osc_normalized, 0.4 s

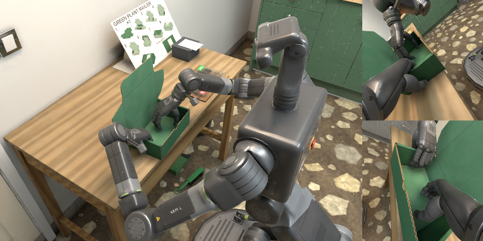R 452 -44 869, -2 -1 -100, 62 79 -2, 48, tips 16 15 125, 21 78 126, 4 78 125, -12 78 122, -28 81 109. L 452 118 866, 0 -9 -100, 1 100 -9, 4, tips 16 -44 123, 21 -64 125, 4 -63 124, -13 -62 122, -27 -67 109. Base. Camera -89 704 1767, 39 -61 -69, -85 -53 0

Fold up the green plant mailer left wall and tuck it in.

[0.013, -0.010, -0.007, 0.002, 0.003, 0.000, -0.01, 0.000, 0.000, 0.000, 0.000, 0.000, 0.000, 0.000, 0.000, 0.000, 0.000, 0.000, 0.000, 0.000, 0.000, 0.000, 0.013, -0.009, -0.005, 0.002, 0.003, 0.000, 1.00, 0.000, 0.000, 0.000, 0.000, 0.000, 0.000, 0.000, 0.000, 0.000, 0.000, 0.000, 0.000, 0.000, 0.000, 0.000, 0.268, -0.280, -0.002]
